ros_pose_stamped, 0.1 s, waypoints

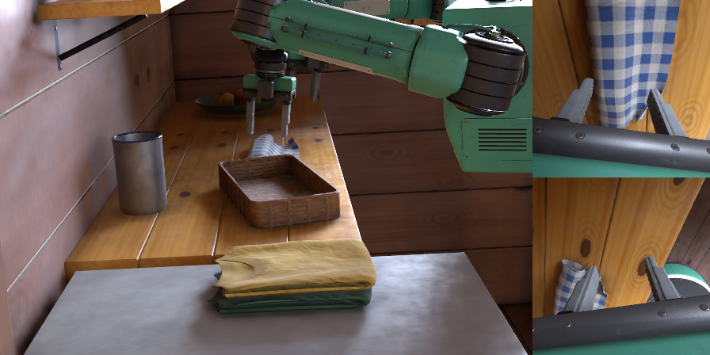R 552 -389 908, 16 3 -99, -73 -67 -14, 57. L 569 -148 871, 9 6 -99, -99 -4 -9, 67. Base. Camera -13 1717 1261, 29 -92 -25, -96 -29 -6
right_pose: {position: {x: 0.5524, y: -0.3891, z: 0.9075}, orientation: {x: -0.910, y: 0.406, z: -0.066, w: 0.047}}
right_gripper: {position: 0.0566}
left_pose: {position: {x: 0.5690, y: -0.1476, z: 0.8712}, orientation: {x: -0.722, y: 0.690, z: -0.012, w: 0.051}}
left_gripper: {position: 0.0668}
base: {forward: 0.0000, left: 0.0000, turn_left: 0.000}

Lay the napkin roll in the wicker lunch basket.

right_pose: {position: {x: 0.5544, y: -0.4030, z: 0.9132}, orientation: {x: -0.901, y: 0.428, z: -0.054, w: 0.039}}
right_gripper: {position: 0.0604}
left_pose: {position: {x: 0.5781, y: -0.1570, z: 0.8716}, orientation: {x: -0.749, y: 0.662, z: -0.008, w: 0.032}}
left_gripper: {position: 0.0708}
base: {forward: -0.0002, left: 0.0004, turn_left: 0.000}
